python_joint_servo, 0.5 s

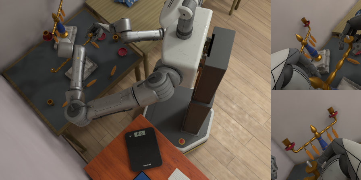R joints 4 13 -29 115 -10 -42 100, 616 -78 222, 50 78 -37, 84 -54 0, 13, tips 15 30 135, 17 71 136, 7 47 81, -11 43 72. L joints 64 46 -67 107 58 -55 30, 663 52 259, 0 0 -100, -67 74 0, 21, tips 16 -34 133, 24 -70 135, 5 -71 135, -11 -65 132. Torso joints 810. Base. Camera -29 705 1702, 17 -34 -92, -95 -31 -7
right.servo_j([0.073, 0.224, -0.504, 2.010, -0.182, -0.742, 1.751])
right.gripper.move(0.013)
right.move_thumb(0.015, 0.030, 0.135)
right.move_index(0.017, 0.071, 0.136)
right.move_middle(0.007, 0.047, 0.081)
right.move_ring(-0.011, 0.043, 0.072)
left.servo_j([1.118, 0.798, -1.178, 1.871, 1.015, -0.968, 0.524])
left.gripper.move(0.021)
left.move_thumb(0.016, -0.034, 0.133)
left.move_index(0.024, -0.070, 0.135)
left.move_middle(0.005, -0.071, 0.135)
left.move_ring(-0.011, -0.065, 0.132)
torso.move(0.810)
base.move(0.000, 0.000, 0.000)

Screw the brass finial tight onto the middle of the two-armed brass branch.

right.gripper.move(0.010)
right.move_thumb(0.015, 0.032, 0.134)
right.move_index(0.016, 0.071, 0.136)
right.move_middle(0.006, 0.047, 0.080)
left.servo_j([1.123, 0.801, -1.177, 1.868, 1.031, -0.963, 0.504])
left.move_thumb(0.016, -0.033, 0.133)
left.move_index(0.026, -0.070, 0.135)
left.move_middle(0.005, -0.072, 0.135)
left.move_ring(-0.011, -0.066, 0.132)
